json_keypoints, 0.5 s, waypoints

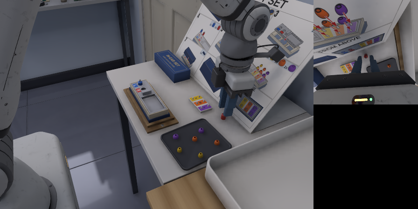R 577 -5 39, 1 0 -100, -32 -95 0, 23. Camera 225 -323 417, 34 69 -64, 89 -46 -2
{"arm": {"points": [575.8, -5.3, 158.5, 583.6, 15.2, 38.6, 569.7, -25.7, 38.5]}}

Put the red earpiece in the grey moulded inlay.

{"arm": {"points": [575.8, -5.6, 139.9, 583.5, 14.9, 20.0, 569.6, -25.9, 19.9]}}
